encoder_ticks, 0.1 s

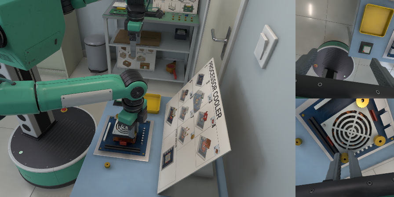R joints 94 35 -97 79 -87 85 49, 695 -225 78, 1 0 -100, 10 100 0, 16. L joints 107 30 -92 100 106 -94 85, 560 94 225, 0 0 -100, 26 -97 0, 110. Torso joints 519. Camera 909 -684 675, -26 71 -66, 93 37 4
3113,2447,939,2947,1061,3015,2608,16,3268,2392,1000,3183,3253,980,3012,110,519

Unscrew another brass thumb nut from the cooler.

3107,2445,948,2946,1053,3019,2279,9,3268,2392,1000,3182,3253,980,3011,110,519
